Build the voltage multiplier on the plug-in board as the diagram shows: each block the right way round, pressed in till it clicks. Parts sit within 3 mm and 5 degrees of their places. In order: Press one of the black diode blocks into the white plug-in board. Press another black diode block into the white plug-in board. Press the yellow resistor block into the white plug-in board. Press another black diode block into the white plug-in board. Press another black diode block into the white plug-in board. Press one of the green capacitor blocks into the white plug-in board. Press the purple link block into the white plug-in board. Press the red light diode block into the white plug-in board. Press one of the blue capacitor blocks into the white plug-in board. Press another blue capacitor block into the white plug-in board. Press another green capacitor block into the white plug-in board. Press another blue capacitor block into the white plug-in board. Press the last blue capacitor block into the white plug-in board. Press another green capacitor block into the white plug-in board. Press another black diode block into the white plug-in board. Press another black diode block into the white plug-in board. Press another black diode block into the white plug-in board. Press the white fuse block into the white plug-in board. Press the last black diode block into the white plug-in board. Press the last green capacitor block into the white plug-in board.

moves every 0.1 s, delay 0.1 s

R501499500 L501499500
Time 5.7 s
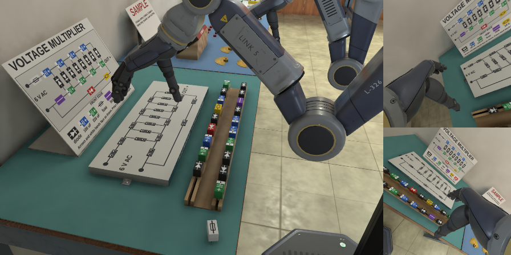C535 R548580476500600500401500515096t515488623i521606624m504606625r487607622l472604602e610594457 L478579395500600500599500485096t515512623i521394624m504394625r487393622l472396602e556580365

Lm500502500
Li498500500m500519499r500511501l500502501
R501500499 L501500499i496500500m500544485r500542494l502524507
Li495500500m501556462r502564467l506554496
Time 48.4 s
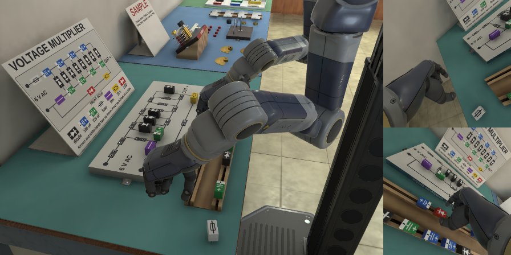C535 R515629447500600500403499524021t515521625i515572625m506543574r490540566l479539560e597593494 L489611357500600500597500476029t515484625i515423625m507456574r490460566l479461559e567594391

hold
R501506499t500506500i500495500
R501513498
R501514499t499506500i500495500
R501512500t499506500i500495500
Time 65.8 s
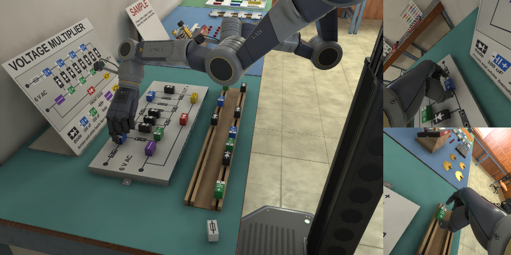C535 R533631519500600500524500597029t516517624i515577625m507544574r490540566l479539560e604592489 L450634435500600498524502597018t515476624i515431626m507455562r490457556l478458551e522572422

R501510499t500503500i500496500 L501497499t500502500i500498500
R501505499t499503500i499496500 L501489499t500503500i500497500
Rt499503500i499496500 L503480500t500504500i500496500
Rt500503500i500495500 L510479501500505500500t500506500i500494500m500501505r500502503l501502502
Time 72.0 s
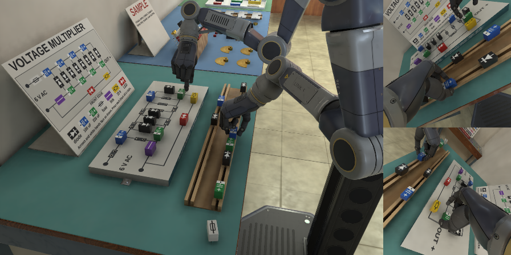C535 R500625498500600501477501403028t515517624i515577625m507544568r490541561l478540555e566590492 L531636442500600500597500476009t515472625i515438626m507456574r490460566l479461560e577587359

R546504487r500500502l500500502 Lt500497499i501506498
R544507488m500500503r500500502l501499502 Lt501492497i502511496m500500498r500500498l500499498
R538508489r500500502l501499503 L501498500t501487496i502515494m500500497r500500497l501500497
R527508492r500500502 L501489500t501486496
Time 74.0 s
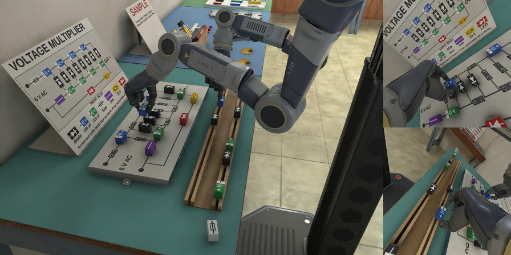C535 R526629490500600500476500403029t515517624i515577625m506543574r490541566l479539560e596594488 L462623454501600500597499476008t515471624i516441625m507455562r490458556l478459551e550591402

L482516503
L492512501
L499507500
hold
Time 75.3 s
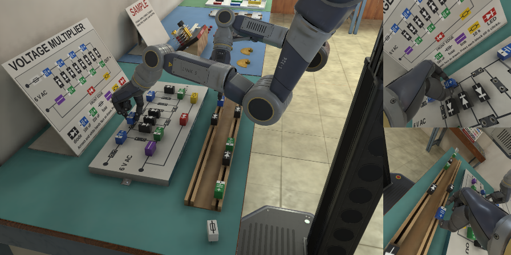C535 R526629490500600500476500403029t515517624i515577625m506543574r490541566l479539560e596594488 L454632455502600500597498476008t516471624i516441625m507455562r490457556l478459551e543589406

L501505499
L501505499
L501505500
L501504500
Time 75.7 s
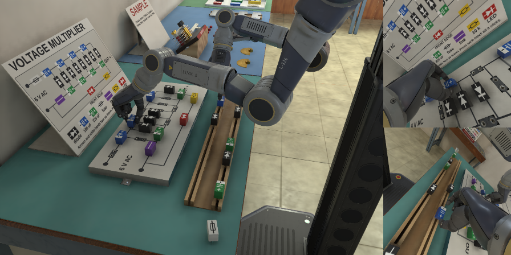C535 R526629490500600500476500403029t515517624i515577625m506543574r490541566l479539560e596594488 L454634455502600500597498476007t516471624i516441625m507455562r490457556l478459551e544589406

hold
hold
R500509499t500504500i500496500 L501501499t501490497i502510497
R500517499t500505500i500495500 L501500499t500497499i500503499
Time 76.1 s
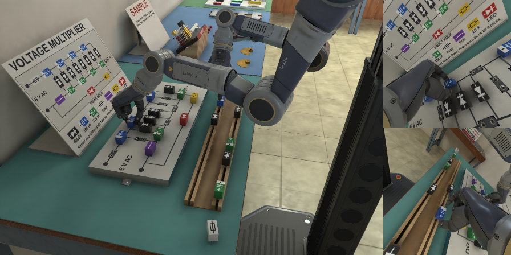C535 R526629490500600500476500403029t515517624i515577625m506543574r490541566l479539560e596594488 L454635455502600500597498476007t516471624i516441625m507455562r490457556l478459551e544589406

R501516499i500495500 L501499499t500501500i500499500
R501510499t500504500i500495500 L501497499t500502500i500498500
R501504499t500503500i500495500 L501488499t500503500i500497500e500498505
Rt500503500i500495500 L502479499t500504500i499496500
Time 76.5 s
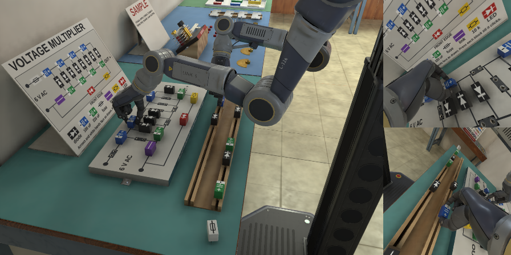C535 R526635490500600500476500403021t515521624i515572625m506543574r490541566l479539560e597593488 L454635455502600500597498476010t516472624i516439626m507455562r490457556l478459551e544589406

Rt500501500i500497500 L509478497t500508500i499489500m500501505r500502504l500500503
R501498500t500507499i501493499m500500498r500500498l500501499 L518482493500500501500t500504500i500491500m500501504r500501504l500501503
R501489500t501512498i502488497m500500497r500500497l501500497 L531488489m499501508r500502507l501502506
R499478499t501513497i502487496m500500497 L543493485500500501500m499500506l500501504
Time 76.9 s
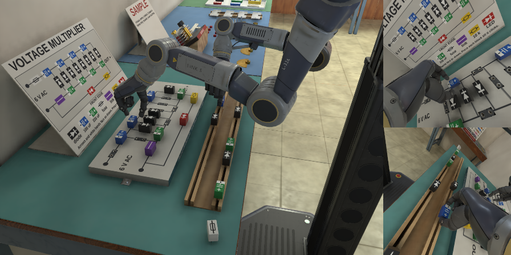C535 R526635490500600500476500403020t515522624i515570626m506543574r490541566l479539559e597593488 L458626454501600500597499476020t515479624i515430626m507456566r490459559l478459553e547590405

R492473497t501515497i502485496m500500497r500500497l501500497 L550497482m500500506r500500504l500500503
R483474495i501486497m500500497r500500497l501500497 L552499480500500501500m500501503r500500502l500500502
R469481492m500500497 L553500480m500500502r500500502
R456488490m500500497r500500497l500500498 L553501480m500500502
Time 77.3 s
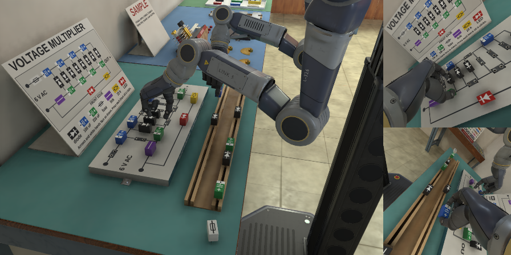C535 R522625489500600500476500403018t515523624i515569625m506544570r490541562l479539556e592594488 L478624446499600500597501476021t515478624i516428626m506456573r490459564l478460557e562594391

R448494489m500500497l500500498e450496500 L552501480r500500502l500500501
R445497488e450492498 L553501481
R445499487m500500497r500501497l500501498 L554503480500499499500
R446499488 L553505481l501501501
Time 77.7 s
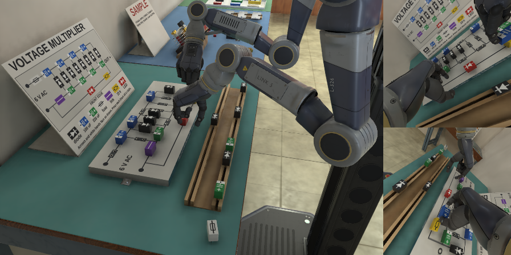C535 R500622484501600500476500403018t515523624i515569626m506544566r490540559l479539553e571592489 L501624437499600500597501476021t515478624i516428626m506457574r490459566l478460559e577591372

R446499488 L549508483
R446501488m500501498r499501499l500501499 L543509485
R450506490 L531507489e510483475
R456512491 L520505493
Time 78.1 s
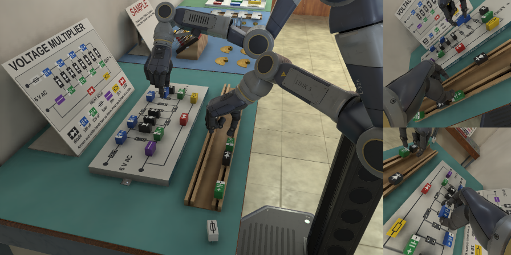C535 R475622479501600500477501403018t515523624i515569626m506544564r490541557l479540552e550583489 L522627429499600500597501477021t515478624i516428626m506457574r490459566l479461560e588582354

R468516494m500501500r500501499l500501500 L510503497
R481516497 L504501499
R492512499
R499507501
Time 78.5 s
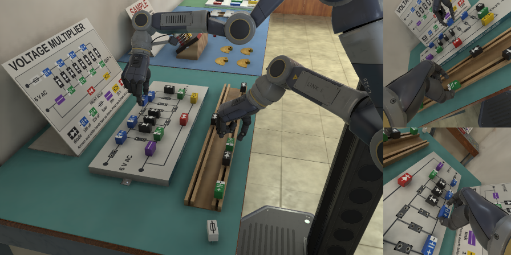C535 R460628476501600500477501403019t515523624i514569626m506545563r490542556l478542551e537573491 L527629427500600500597501477021t515478624i516428626m506457574r490459566l479461560e589578350

R501503501
hold
hold
hold
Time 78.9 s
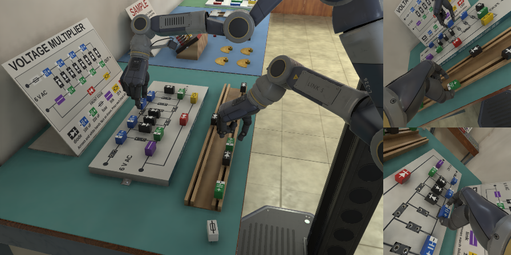C535 R459630476500600500476500403019t515523624i514569626m506545563r490543556l478542551e537573491 L527629427500600500597500477021t515478624i516428626m506457574r490459566l479461560e589578350

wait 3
R501500499
R501501499499499500500
R501503500
R500504501500500500500
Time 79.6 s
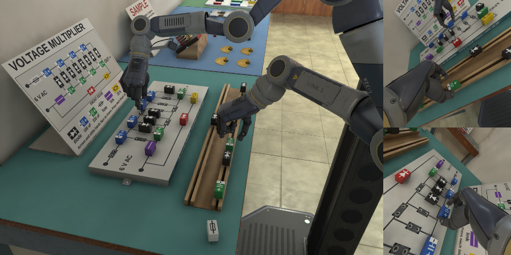C535 R459631476500600500477500403019t515523624i515569626m506545563r490543556l478542551e536573491 L527629427500600500597500477021t515478624i516428626m506457574r490459566l479461560e589578350

R501505500
R501505500
R501505500
R501504500
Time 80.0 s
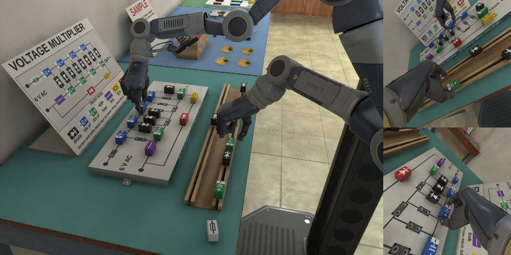C535 R459633476500600500477500403019t515523624i515569626m506545563r490543556l478542551e536572491 L527629427500600500597500477021t515478624i516428626m506457574r490459566l479461560e589578350

R501504500
R501503500
hold
hold
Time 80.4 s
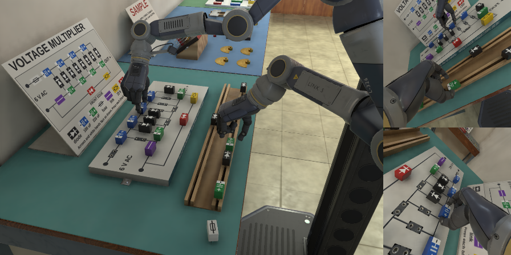C535 R459635476500600500477500403019t515523624i515569626m506545563r490543556l478542551e536572491 L528629427500600500597500477021t515478624i516428626m506457574r490459566l479461560e589578350

R501501500t500511498i502489498 L500507501t500496500i500505500
R501500500t500504499i501496499 L500513501i500506500
Rt500499500i500501500 L500514501500501500500t500496500
R501498500t500498500i500502500 L501512501t500496500i500506500
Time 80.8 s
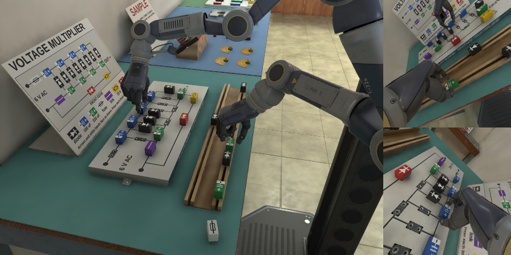C535 R459635476500600500477500403020t516522624i515569626m506545563r490543556l478542551e536572491 L527633428500600500597500476015t515475624i516432626m506457574r490459566l479461560e589579350

R501489500t500497500i500503500 L501508500500500500500i500506500
R503480501500501500500t500496500i500504500 L501504500t500496500i500506500
R509479504500504500500t500494500i500507500m500499505r500500503l501498502 Lt499496500i500507500
R518482507500509500500t500497500i500505500m500498507r500499504l501497503 Lt499496500i500507500
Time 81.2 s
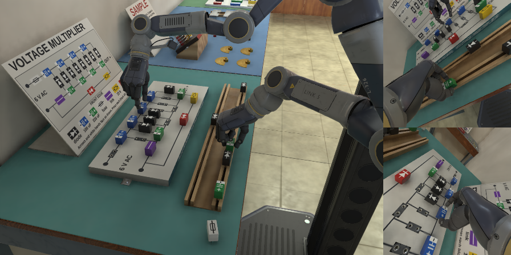C535 R460629476500600500476500403026t516519624i515573626m506545563r490543556l478542551e537573491 L527636428500600500597500476009t516472624i516438626m506457574r490459566l479461560e589579351

R531488513500515500500m500498507r500498507l500499504 Lt500497499i501505498r500500499
R541494518500520500500m500500506r500499504l500499503 Lt501492497i502509496m500500497r500500497l500500498
R549497521499524500500m500500505r500500504 L502491500t502486496i503514494
R554499524499526499500r500500502l500500502 L501479500i502513495m500500497r500500497l501500497
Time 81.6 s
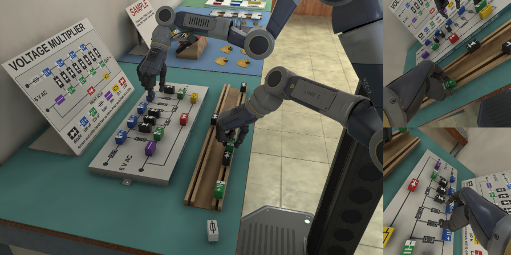C535 R474624482499600500452500412029t515516624i515577626m506543572r490541562l478539555e553585489 L527635428500600500597500476007t515471624i516440625m506456573r490459565l479461559e589579351

R556500525500527499500r500500502l501500502 L495474504i502514495m500500497r500500497l501499497
R556501525500528499500r500500502 L487473509m500500497
R555501525500528499500r500500502l501500502 L475478517m500500497r500500497l500500498
R555501525500528500500r500499501l500500502 L464486525m500500497r500500497l500500498
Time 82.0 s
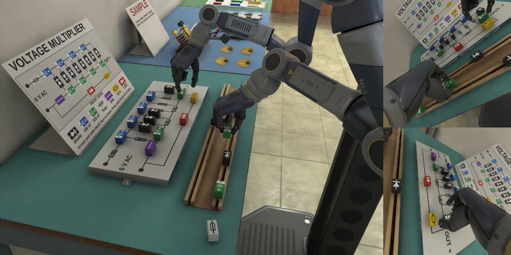C535 R499624493500600500420500440029t515516624i515577626m506543574r490541565l479539558e583594488 L523624431500600500597500476007t515471624i516441625m507456569r490459561l479460556e588581354

R555500525500528500500r500499501 L456494530
R555500525500528500500 L453498532m500500497r500499497l500499498
R555503525500528500500e569473494 L453499532
R555505524500528499500e563467486 L453499532m500500497l500499498
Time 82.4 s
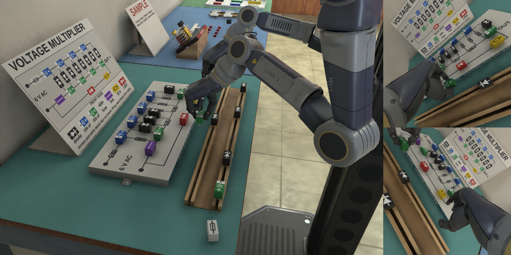C535 R523624504499600500402499479029t515516624i515577626m506543574r490540566l479539559e616589488 L503622444500600500597500476007t515471624i516441625m507456566r491459558l479460553e575592374

R552507522500525499500e550465477 L456504530m500500497r499499498
R546508519500522500500 L460511526
R535508514500517500500 L471515519
R523506509500511500500 L481516512i502513496m500499499r500499499l500499499
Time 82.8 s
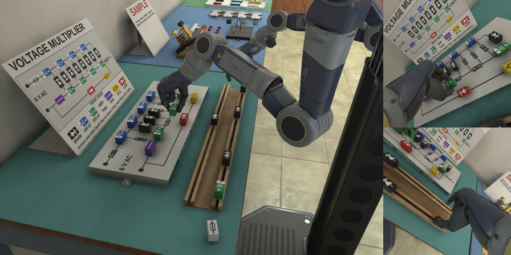C535 R545628514499600500401499516029t515516624i515577626m506543574r490540566l479539559e639574479 L485625457501600500597499476007t515471624i516441625m507456563r490458556l479459552e561594392

R512504504500506499500 L491514505
L498509501
R501500500
hold
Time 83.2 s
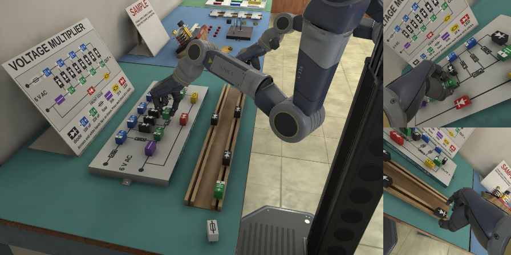C535 R549629515500600499403500524029t515516624i515577626m506543574r490540566l479539559e642570474 L481630460500600500597500476007t515470624i516441626m507455562r490457556l478458551e558593395

hold
hold
L500501499500499500500
L500501499500498499500
L500502499
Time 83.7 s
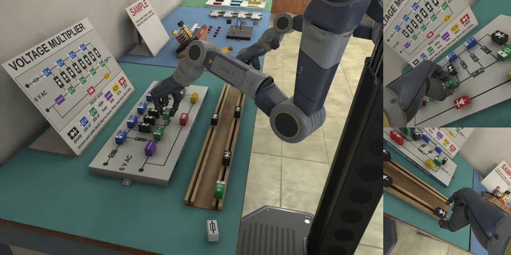C535 R549629516500600500403500524029t515516624i515577626m506543574r490540566l479539559e642570474 L481630460500600500597500477007t515470624i516441626m507455562r490457556l478458551e558593395

L500504500500499500500
L500506499
L501505500
L501505499
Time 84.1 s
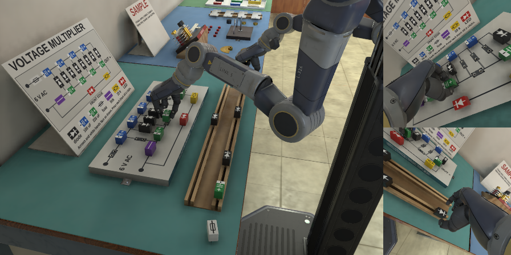C535 R549629516500600500403500524029t515516624i515577626m506543574r490540566l479539559e642570474 L481632460501600500598499478007t515470624i516441626m507455562r490457556l478458551e557593395

L501505499
L501505499
L501504499
L501503499
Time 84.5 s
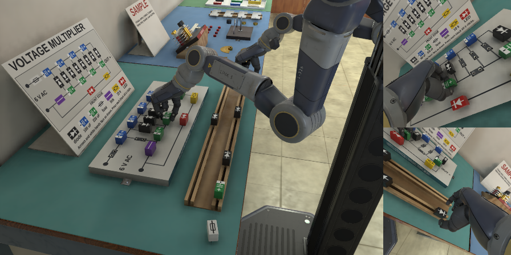C535 R549629516500600500403500524029t515516624i515577626m506543574r490540566l479539559e642570474 L481635460501600500598499478007t515470624i516441626m507455562r490457556l478458551e558593395

Lt503487496
hold
hold
R500506499t499505500i500494500 L501501499t502492498i501508497
R500512499501500500500 L501500499t500499500i500501500
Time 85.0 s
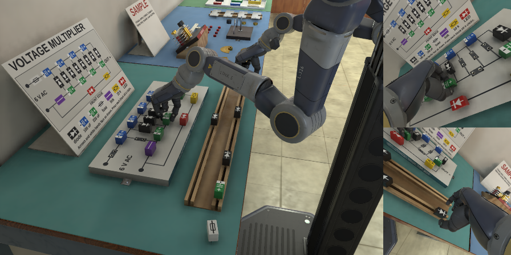C535 R549629516500600500403500524029t515516624i515577626m506543574r490540566l479539559e642570474 L481635460501600500598500478007t516470624i516441626m507455562r490457556l478458551e558593395

R500513499t500505500i500494500 L501499499t500501500i500499500
R501511499t500504500i500493500 L501497499t500503500i500498500
R501508499t500504500i500494500 L501489499t500504500i500497500
R501504499t500504500i500493500 L501480499500501500500t500506500i500492499m500500502r500501502l500501501
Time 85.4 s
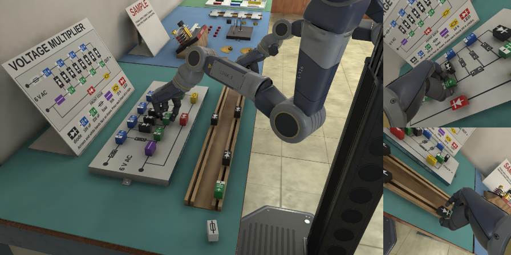C535 R549634515500600500403500524020t515522624i515570626m506543574r490540566l479539559e641570474 L481634460501600500598499478010t516472624i516438626m507455562r490457556l478458551e558593395

Rt500504500i500493500 L506478494500506500500t499513500i499484499r500503503
Rt500505500i500493500 L513481487501512500500t499509500i499487499m500501508r500500505l501502505
Rt500505500i501493500 L522488476500522500500i499492500m500502508r500501504l501501504
Rt500505500i501493500 L530494468500531500500t500501500m500501508r500500506l501502504
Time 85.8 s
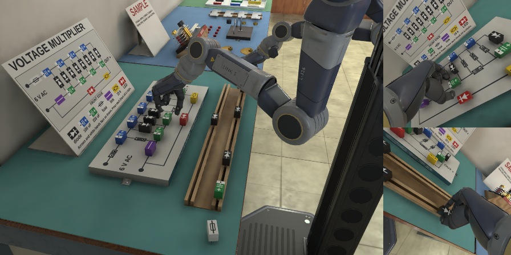C535 R549636515500600500403500524011t515526625i515562626m506543574r490540566l479539559e641570475 L483626457501600500595499469027t515483624i515425625m507455565r490459559l478460552e560594392

Rt500501500i501496499 L535497463500535500500r500501505l501502503
Rt500505498i501492497m500500499r500500499 L536499461500538501500m499500503
Rt501511497i502487495m500500497r500500497l500500498 L537500461501539501500r500500502l500500502
R501499500t502515495i503484494l501500497 L537500461500539500500e524493485
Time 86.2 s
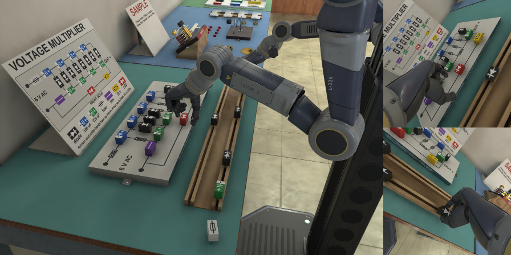C535 R549635515500600500403500524009t515528625i516560626m506543574r490540566l479539559e641570475 L498624441500600500567500426029t515484624i515423625m507457573r490460565l479462557e576593380

R501489500t501514496m500500497r500500497 L537502460500539499500r500500501
R499478499500499500500m500500497r500500497l501501497 L537505461500539499500l500499501
R492473497500494500500m500500497r500500497 L534508464500536499500
R481474496500488500500m500500497r500500497l500500498 L530510469500532499500
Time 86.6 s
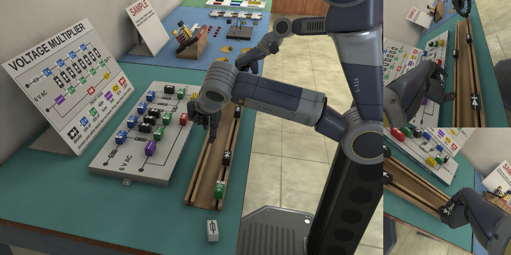C535 R549631515500600500403500523007t515529624i517559626m507544570r490540562l479539556e642570474 L514625424499600501514501401029t515484624i515423625m506457574r490460566l479461559e585590374

R465481493500479500500i501485495m500500497r500500497l500500498 L522509477499523499500
R452489490500470500500 L514506486499515499500
R445495487500465500500t502513497m500500497r500501497l500501498 L506504493
R443498486500464500500
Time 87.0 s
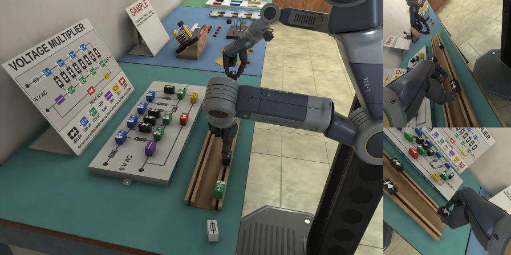C535 R534622512500600501400500492007t515529624i516559626m507544567r490540559l479540553e630582486 L524628413499600501478501402029t515484624i515423625m506457574r490460566l479461559e587589373

R445499486500465500500
R448499485500466500500t502514496m500501498r499501499l500501499
R447498485500466500500
R445498485500465501500 L502500500500501500500
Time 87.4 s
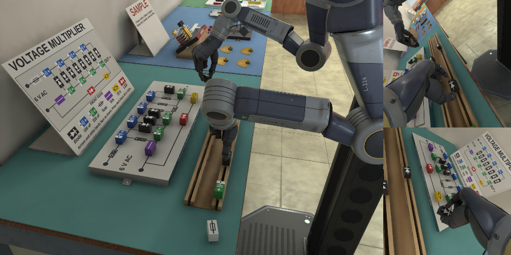C535 R510622506500600500419500442008t515529624i516558626m507544564r490541557l478541552e591594487 L524629413500600500477500403029t515484624i515423625m506457574r490460566l479461559e587589373

R446501487500466501500i502486495r500502499
R450507488500468501500
R460512491500474501500
R473514494501482501500
